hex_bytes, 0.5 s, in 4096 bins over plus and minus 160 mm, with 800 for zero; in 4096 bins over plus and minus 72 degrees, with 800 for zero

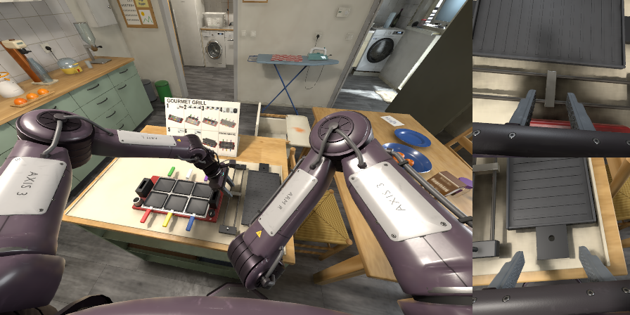R 85 607 174, 8 86 50, 99 0 -16, 80. L -25 602 379, 45 89 -8, -16 0 -99, 44. Base. Head 3 46. Camera 664, 0 72 69, 100 0 0

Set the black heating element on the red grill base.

8008008008008008004548157ED88E80080080098C800800800800800
